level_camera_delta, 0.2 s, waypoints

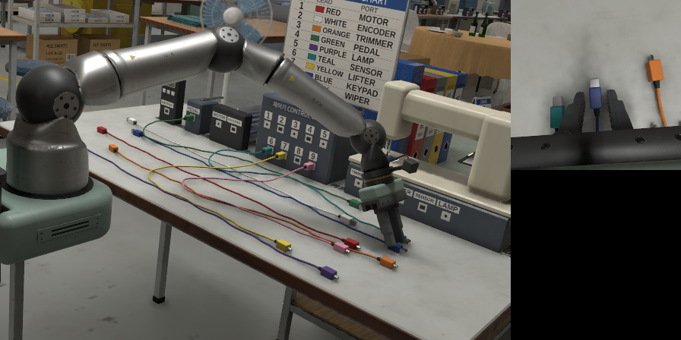R 374 538 1261, 37 86 -34, -67 -1 -74, 28. Base. Camera 1364, 4 32 95, 99 -14 0

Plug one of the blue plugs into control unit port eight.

R500508501501499500494 B500501500
